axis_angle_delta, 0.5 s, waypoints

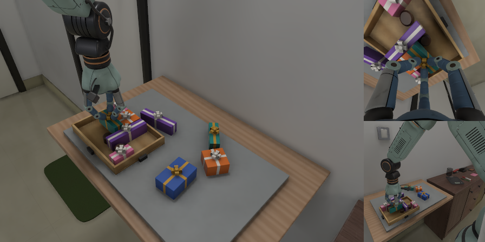R 393 268 83, 1 0 -100, -45 89 0, 16, tips 0 -17 146, 13 8 145, -14 8 146. Base. Camera 222 -293 528, 46 61 -64, 81 -58 2

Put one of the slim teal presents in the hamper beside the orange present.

position: 0.0 0.0 -1.3; gripper: 0.2; thumb: 0.0 1.5 -0.8; index: -1.7 -1.2 -1.2; middle: 1.9 -1.1 -1.2
base: -0.1 0.0 0.0
